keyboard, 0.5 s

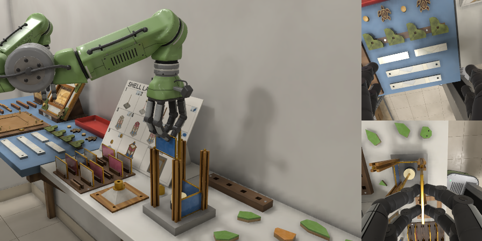R -33 312 870, -1 100 -1, -77 -1 -64, 0, tips 18 -7 146, 18 9 146, -18 9 146, -18 -7 146. L -520 338 1402, 0 100 0, 47 0 -88, 126, tips 18 74 147, 18 -74 147, -18 -74 147, -18 74 147. Base. Camera 561, 0 30 95, 100 -1 0

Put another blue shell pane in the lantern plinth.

R> a1 f10 s1
